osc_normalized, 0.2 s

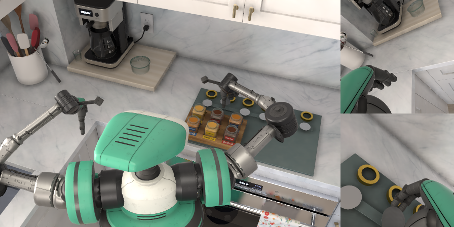R 596 -379 67, 0 2 -100, 91 -42 -1, 44, tips 15 17 125, 24 75 126, 7 76 126, -10 40 65, -21 39 59. L 392 227 221, 0 0 -100, -100 0 0, 96, tips 15 12 123, 21 -106 124, 4 -106 125, -13 -107 122, -28 -104 102. Base. Camera -659 -8 1258, 71 -7 -70, -11 -99 -2

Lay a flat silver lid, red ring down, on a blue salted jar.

[-0.104, 0.147, 0.225, -0.010, 0.001, 0.012, 0.13, 0.000, 0.000, 0.000, 0.000, 0.000, 0.000, 0.000, 0.000, 0.000, 0.000, 0.000, 0.000, 0.000, 0.000, 0.000, 0.000, 0.000, 0.000, 0.000, 0.000, 0.000, -1.00, 0.000, 0.000, 0.000, 0.000, 0.000, 0.000, 0.000, 0.000, 0.000, 0.000, 0.000, 0.000, 0.000, 0.000, 0.000, 0.000, 0.000, 0.000]
